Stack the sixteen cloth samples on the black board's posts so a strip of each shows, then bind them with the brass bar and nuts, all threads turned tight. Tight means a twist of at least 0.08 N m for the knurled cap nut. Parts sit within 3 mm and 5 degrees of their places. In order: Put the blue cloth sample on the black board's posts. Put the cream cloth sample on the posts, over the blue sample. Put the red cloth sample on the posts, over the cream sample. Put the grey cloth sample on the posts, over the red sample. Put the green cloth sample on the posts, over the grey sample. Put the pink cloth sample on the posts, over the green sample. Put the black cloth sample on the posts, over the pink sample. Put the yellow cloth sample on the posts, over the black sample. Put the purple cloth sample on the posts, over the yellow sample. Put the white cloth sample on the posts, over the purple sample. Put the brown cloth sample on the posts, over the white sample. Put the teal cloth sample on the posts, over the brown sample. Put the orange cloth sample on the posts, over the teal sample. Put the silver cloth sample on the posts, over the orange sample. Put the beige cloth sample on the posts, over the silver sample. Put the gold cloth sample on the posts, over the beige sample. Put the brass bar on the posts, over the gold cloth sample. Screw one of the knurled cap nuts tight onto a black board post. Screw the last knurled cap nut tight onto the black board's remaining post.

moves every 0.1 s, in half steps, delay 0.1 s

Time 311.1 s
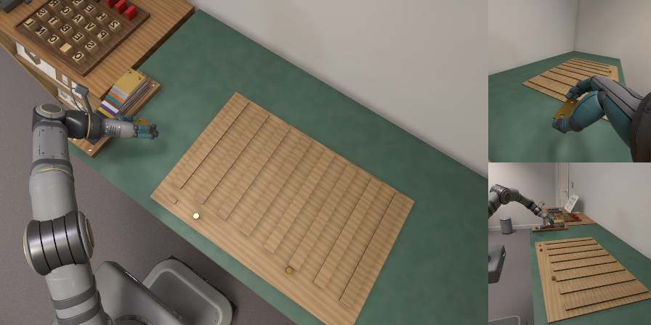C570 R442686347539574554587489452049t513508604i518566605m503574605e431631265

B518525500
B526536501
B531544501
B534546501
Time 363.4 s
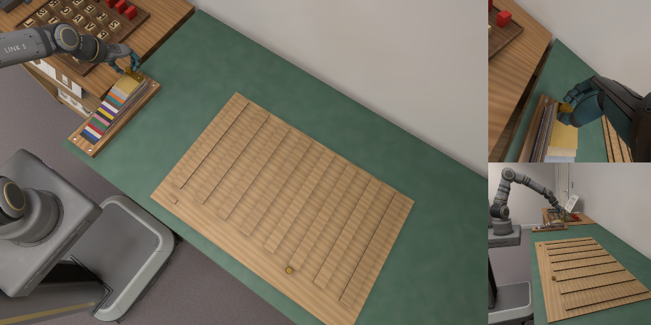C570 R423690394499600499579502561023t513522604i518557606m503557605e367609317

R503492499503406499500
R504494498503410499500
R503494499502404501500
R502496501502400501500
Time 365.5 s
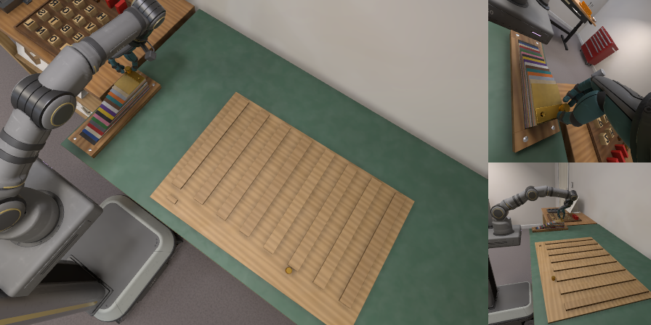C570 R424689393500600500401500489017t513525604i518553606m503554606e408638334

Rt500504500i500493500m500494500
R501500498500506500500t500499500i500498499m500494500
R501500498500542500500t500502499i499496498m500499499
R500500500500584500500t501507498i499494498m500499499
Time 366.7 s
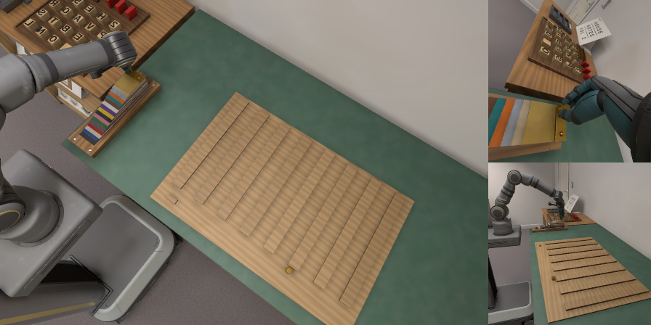C570 R423689393500600499470501595010t511527604i517548605m504550605e392610312

R503500499500608500500
R502500501500598500500
R501500503501588498500
R501500503501590498500e429504531
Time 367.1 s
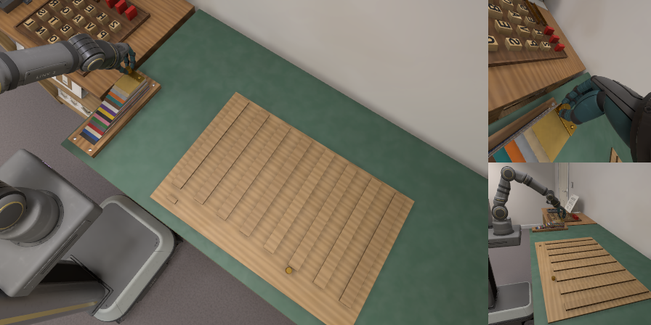C570 R424689394499600499537501593010t512528604i518549605m504551606e381606309

R502500501499594497500t503509497
R503498502498604499500
R504498500498614496500
R504496500498624496500
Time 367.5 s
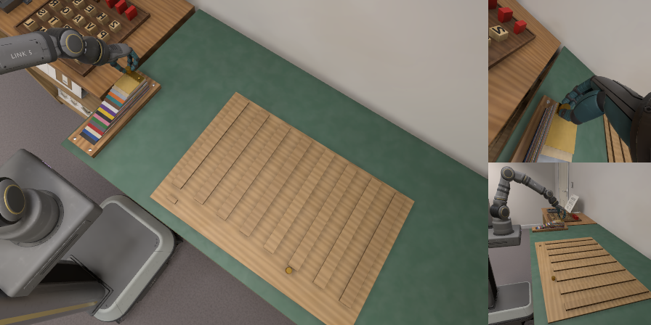C570 R424689394498600501586502552010t512528604i518549605m504551605e366609318

R504496500498628496500
R504496500498630496500
R504498500498628499500
R503498499498628499500
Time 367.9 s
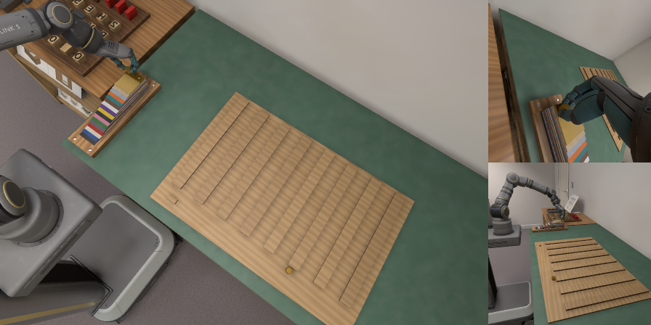C570 R424689394500600501597501477010t513527604i517549605m504550605e359623334

R503498499500628500500
R501498498497616501500
R502500497497576501500
R500500496497536501500t502510497i500495499m500494498
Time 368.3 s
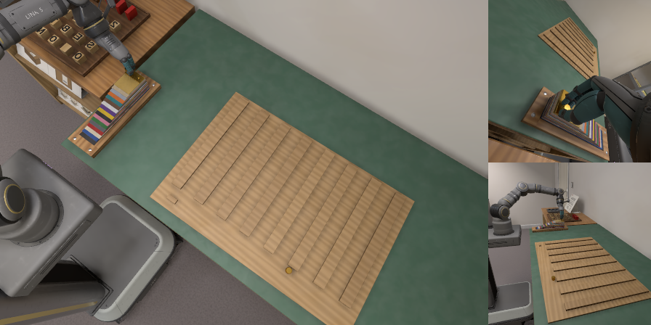C570 R425689394501600501562500422009t513528604i517547605m504551606e367635345

Rt501509498i500497500
Rt502510497i500497499m500494497
R499498497
R499498497501500503500t501507498i500498499m500496498
R499498497502506501500t500502500i500499500m500499500
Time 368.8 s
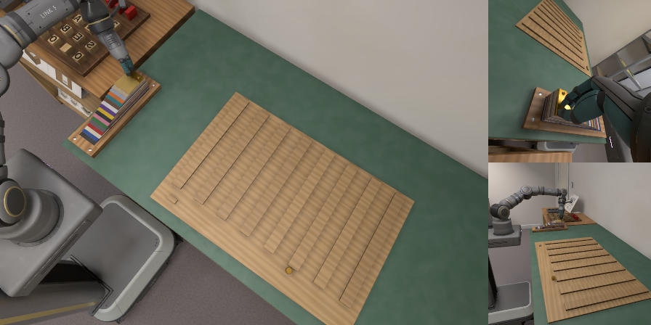C570 R425689394501600500548499413008t513528604i518546605m504550605e371639347

R499498497500498500500t500499500i500501500m500501500
R500498500500464500500t500498500i500502500m500502500
R500498500500422500500t500498500i500502500m500502500
R498498499500396500500t500498500i500503500m500503500
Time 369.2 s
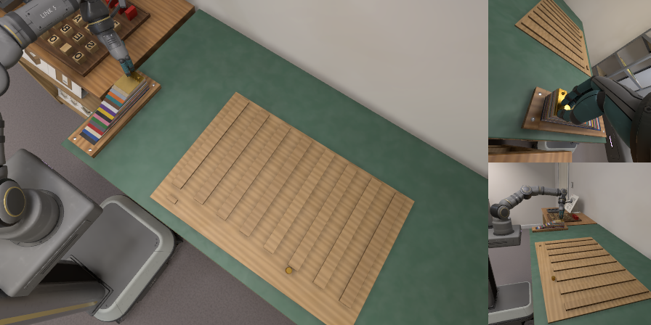C570 R425689394500600500551500414011t513526605i518547605m504552606e370638347

R498498499500386500500t500495500i500508500m500505500
R498498499498384499500t499495500
R498500499498394499500t499497500e474430428
R497500498498428499500t499500500
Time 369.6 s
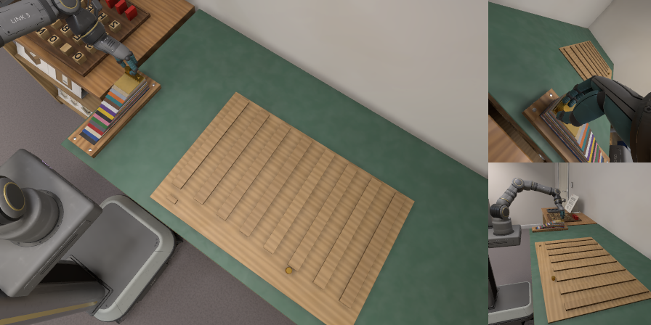C570 R424689394500600500595500469023t513521605i518555605m504557606e359621333

R498502496t500501500
hold
Rt500501500
hold
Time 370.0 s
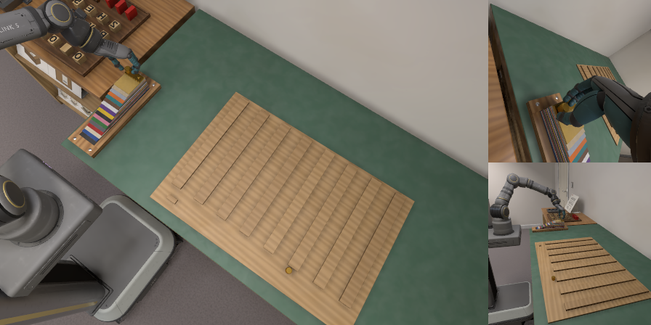C570 R424689394500600500600500491023t513521605i518556605m504557606e358618330

hold
Rt500504500i499496500m500495500
Rt500505500m500494500
R501500498t500505500i500495500m500494500
Rt500505500i500495500m500494500
Rt500500499i500495500m500494500
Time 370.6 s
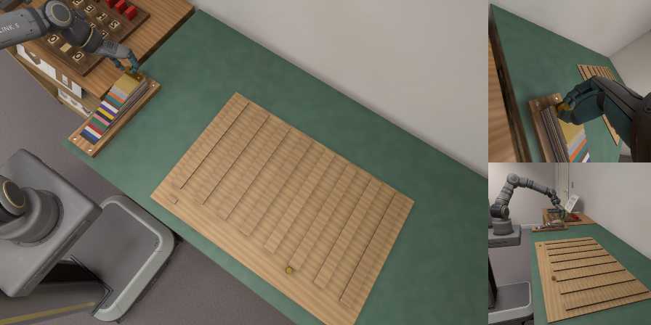C570 R424689394500600500600500491015t513525605i518552605m504552606e358618330

Rt500499500i500500499m500494500
Rt500502499i500498499m500498499
Rt501513497i500492498m500497498
Rt502521493i499487496m500495497
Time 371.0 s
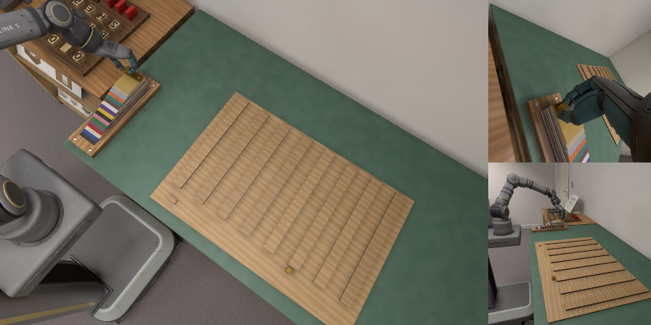C570 R424689394500600500600500491012t513525605i518551605m504547606e358618330

hold
R503498499502510501500i499487495m500494497
R504498498502542501500
R504498498500576500500t501519493
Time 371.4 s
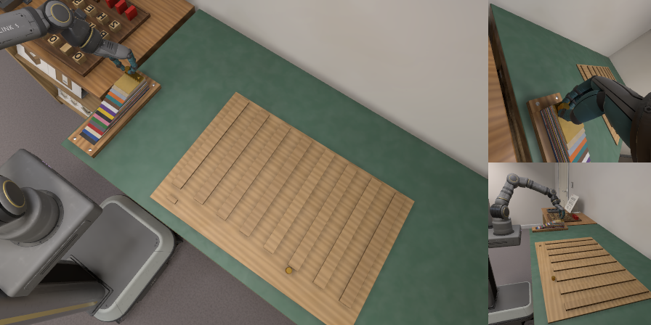C570 R424689394500600500600500490009t513527604i518550606m503547605e358618330

R504500498500600500500
R503500499500606500500t503520492i498486494
R504500498500608500500t506521492i498486494m501493497
R502500497499596502500t508524491i498485494m501492496
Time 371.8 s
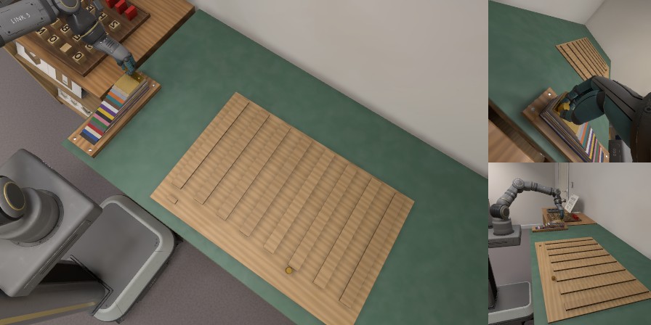C570 R424689394501600501576500436007t508528604i518548605m503547605e363632343

R502500497499564502500t510524490m501491495
R500498496t512524490
hold
Rt514525490
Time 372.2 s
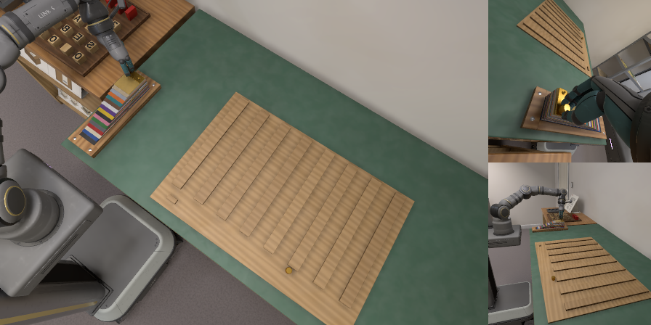C570 R424690393501600500549500413007t506528604i518547605m503548605e370639347

hold
Rt510517495i499491496m501494498
R501498498500506500500t502504499i500498499m500499500
R501498498500500500500t499500500i500501500m500501500
R500498500500464500500t499499500i500501500m500502500
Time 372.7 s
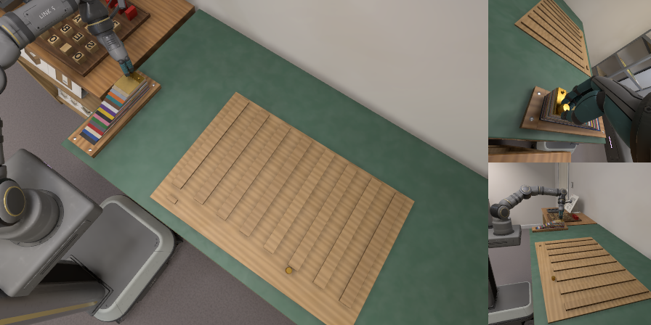C570 R424689393500600500548500412008t506527604i519548605m503548605e370639347

R500498500502424501500t500498500i500502500m500502500
R498498499500396500500t501498500i500502500m500503500
R498500499500388500500t502494500i500507500m500507500
R498500499498386499500t505496500i499507500
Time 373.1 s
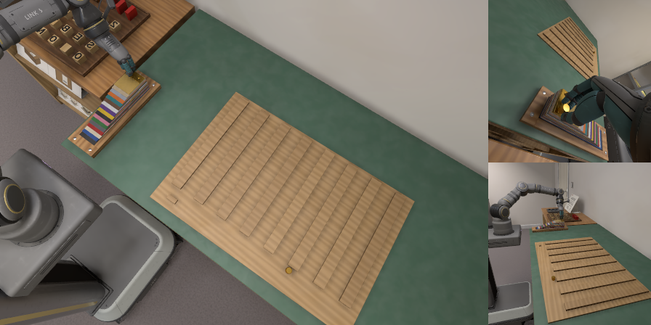C570 R424689393500600500580500440014t506525604i519551606m503551605e360628339

R498500499500396500500t505498500i499505500
R498500499500430500500t505500500
hold
hold
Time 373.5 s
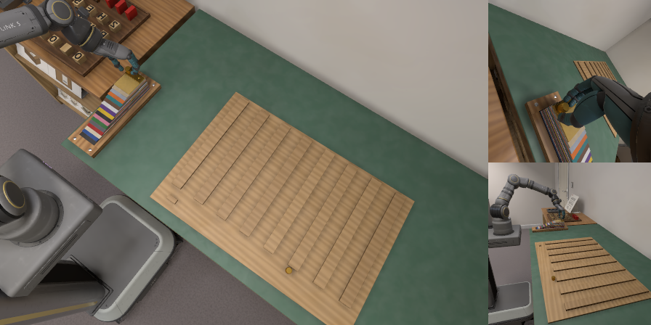C570 R424689393500600500599500488023t511522604i518557606m503556605e358619330

hold
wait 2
Rt501501500i500498500m500498500
Rt501505500i500494500m500494500
hold
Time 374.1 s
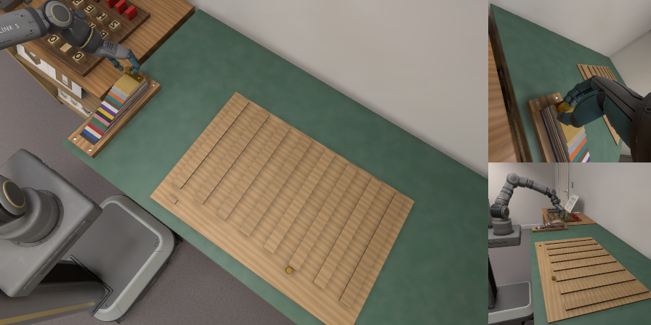C570 R424689393500600500600500491021t513522604i518556606m503555605e358618329

Ri500494500m500494500
Rt500503500i500499499m500494499
Rt500503500m500494499
Rt500501500i500496499m500499500
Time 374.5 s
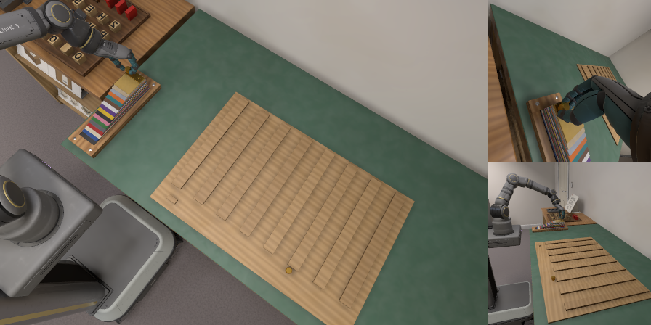C570 R424689393500600500600500491012t513526604i518552606m503549606e358618329

Rt501510497i499489497m500498498
Rt501516494i499485495m501496497
R501498498500526500500i499487495m501495497
R501498498500560500500i499486495m501495498
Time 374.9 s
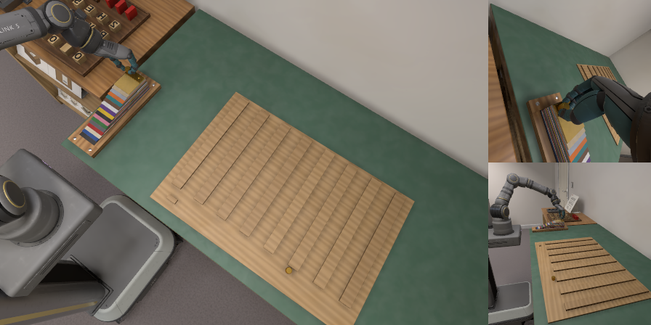C570 R424690393500600500599500488009t513528604i518551605m504548605e358619330

R503498499500590500500t502515494
R504498498500604500500t503517494m500494498
R504498498500608500500t505516495
R502498497500606500500t507516494i500489496
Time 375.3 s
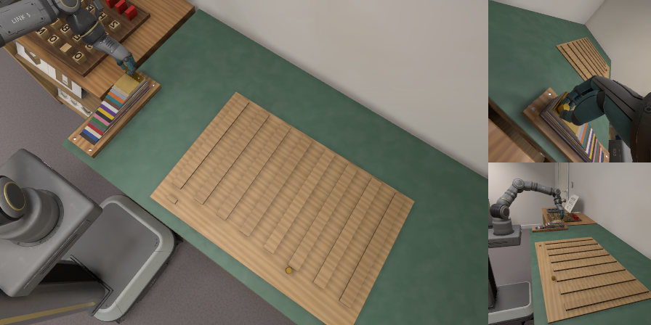C570 R424689394500600501576500435009t508527604i517548605m504549605e362630342

R500500496499580502500t509517494
R499500494499544502500t511519493m500493496
R500498496499516502500t512521492i498489496m500491496
R500498496t513523491i498488495
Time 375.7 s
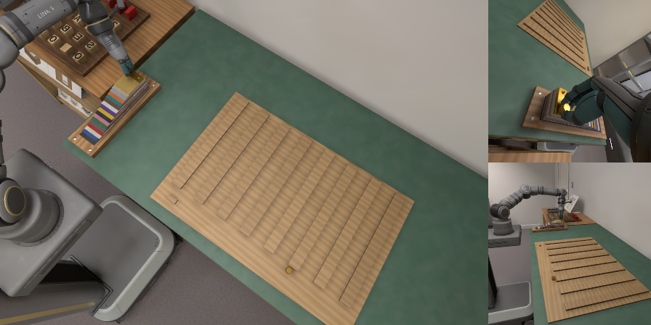C570 R424690394500600500550500413007t507528603i519547605m503548605e370638347

hold
Rt512521492i498489495m501493497
R500498496500504500500t506509497i498495498m501497498
R500498496500508500500t500499500i499500500m500501500
R502498497500484500500t500499500i499501500m500501500
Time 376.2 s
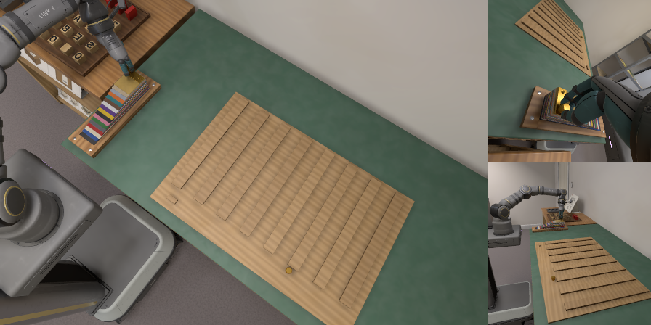C570 R424690394500600500548500412007t507528603i520547605m503548605e370639347

R499498497500442500500t500498500i500502500m500502500
R498498499500406500500t501498500i500502500m500503500
R498498499500390500500t501497500i500504500m500504500e429422437
R498498499500386500500t503495500i500508500m500507500
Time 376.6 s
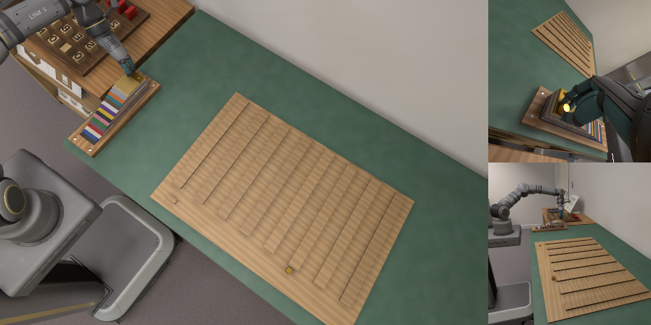C570 R424689393500600500568500427012t506525604i520549605m503550605e364633343

R498498499500386500500t505497501i499508500
R498500499500412500500t505499501i499505500
R498500499500448500500i499501500m501501500
hold
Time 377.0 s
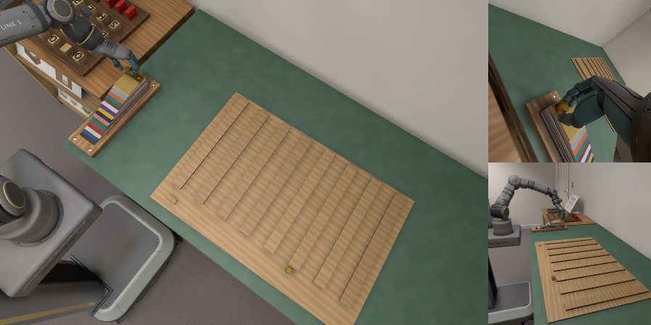C570 R424689393500600500599500487023t511522604i519557605m503557605e358619330

Rt501500500i499499500
hold
Rt501502500m500499500
Rt501505500i500495500m500495500
hold
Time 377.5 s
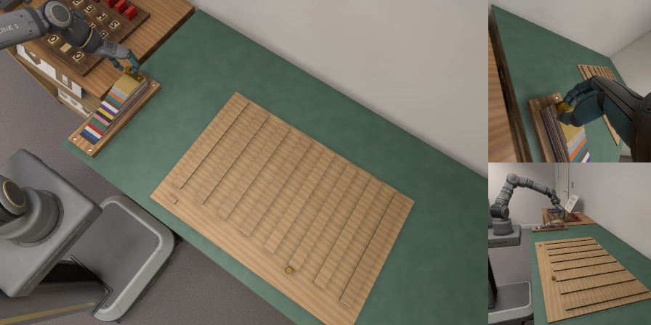C570 R424689393500600500600500492021t512523604i518556605m504556605e358618329

Rt500505500i500495500m500495500
Rt500504500i500498500m500495500
Rt500504500i500500499m500495500
Rt500499500m500497500
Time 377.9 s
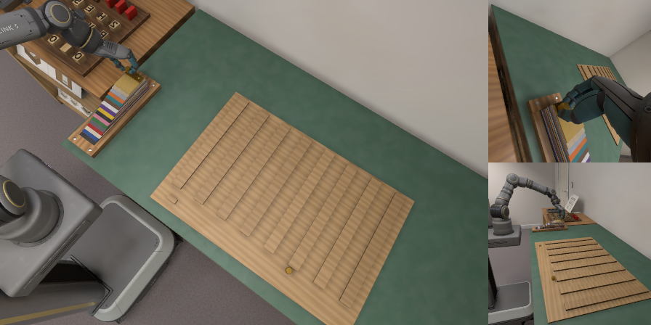C570 R424689393500600500600500492012t513527605i518553606m504550606e358618329

Rt500507497i500493498m500498498
Rt501516494i499488497m500496497
Rt502518493i499487496m500495497
R501500498500502500500
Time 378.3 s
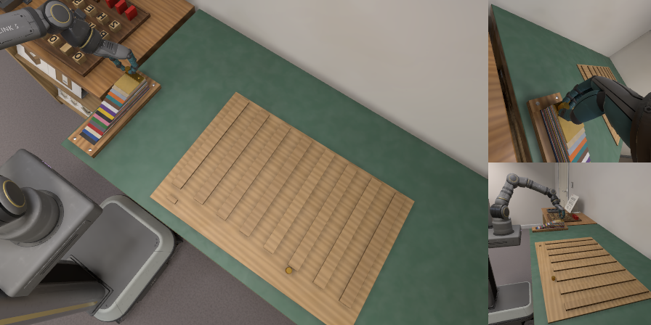C570 R424689394500600500600500492009t513529604i518551605m503549605e358618329

R501500498500526500500t502516494
R504498498500562500500
R504498498500590500500
R504500498500604500500
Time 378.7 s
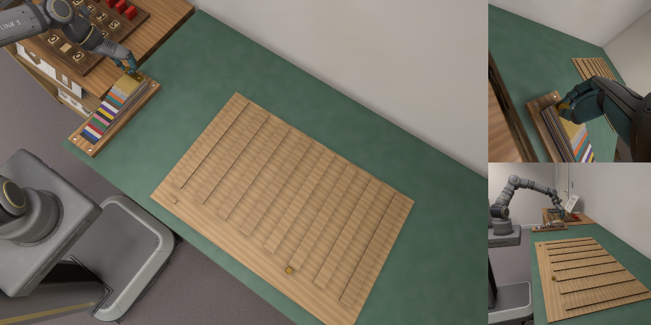C570 R424689394500600500596500471009t511529604i518551605m503549605e357621332

R504500498500606500500
R504500498499606502500t507517494
R503500495499582502500t509519493i499488495m501495497
R503500495499546502500t511521492i498487495m501493497
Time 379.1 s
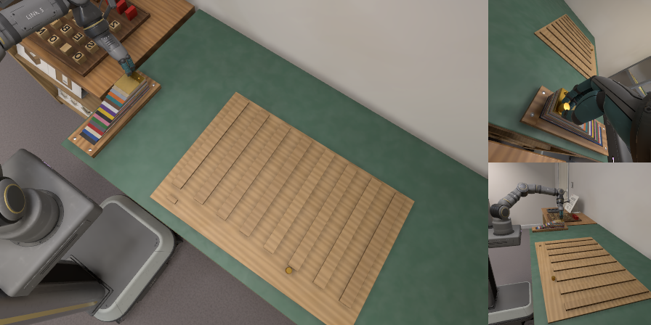C570 R424690394501600500555500416007t506530603i519549604m503549605e368637346

Rt513523491
R500498496t514523490m500493497
hold
Rt512521491m500495498
